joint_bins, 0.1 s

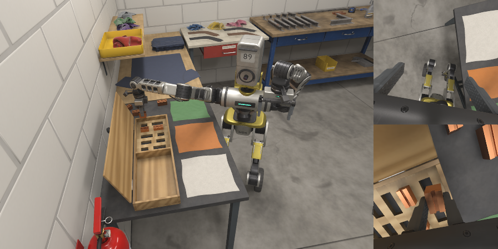R joints 122 15 86 83 -121 -89 -27, 259 -606 931, 0 0 -100, -95 -30 0, 28. L joints 150 5 -139 42 -25 115 -155, 444 139 1168, 0 0 -100, 0 -100 0, 110. Torso joints 231. Base. Camera 1338 53 1793, -74 -26 -62, -29 96 -5

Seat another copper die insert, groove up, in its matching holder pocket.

126 127 133 129 130 132 124 41 128 128 128 127 128 129 128 255 127 128 128 128
